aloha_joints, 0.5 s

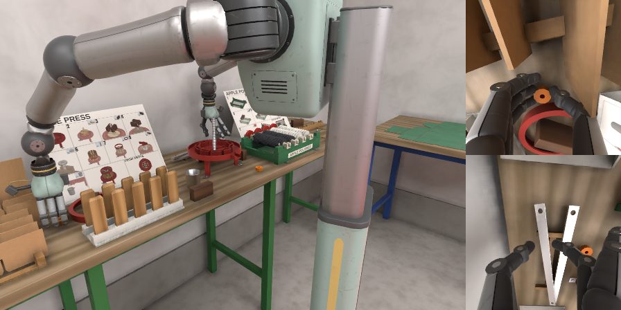R joints 83 47 -113 47 -66 15 -74, 591 -531 69, -1 0 -100, -98 20 1, 28, tips 0 -24 145, 23 101 130, 0 22 146, -23 101 131. L joints 83 20 -126 48 -56 19 -90, 655 287 21, 0 1 -100, 82 -57 -1, 19, tips 0 18 145, 23 -13 145, 0 -19 147, -23 -17 146. Torso joints 831. Base. Camera -154 772 499, 40 -85 -34, -90 -43 -1
[1.453, 0.357, -2.192, 0.837, -0.982, 0.325, -1.564, 0.15, 0.000, 0.018, 0.145, 0.023, -0.013, 0.145, 0.000, -0.019, 0.147, -0.023, -0.017, 0.146, 1.453, 0.813, -1.974, 0.814, -1.150, 0.265, -1.293, 0.22, 0.000, -0.024, 0.145, 0.023, 0.101, 0.130, 0.000, 0.022, 0.146, -0.023, 0.101, 0.131, 0.831, 0.000, 0.000, 0.000]

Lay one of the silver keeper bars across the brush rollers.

[1.452, 0.357, -2.192, 0.836, -0.982, 0.326, -1.565, 0.03, 0.000, 0.009, 0.142, 0.023, -0.013, 0.145, 0.000, -0.010, 0.144, -0.023, -0.009, 0.143, 1.415, 0.769, -1.943, 0.871, -1.126, 0.213, -1.224, 0.19, 0.000, -0.022, 0.145, 0.023, 0.102, 0.129, 0.000, 0.019, 0.146, -0.023, 0.103, 0.129, 0.831, 0.000, 0.000, 0.000]
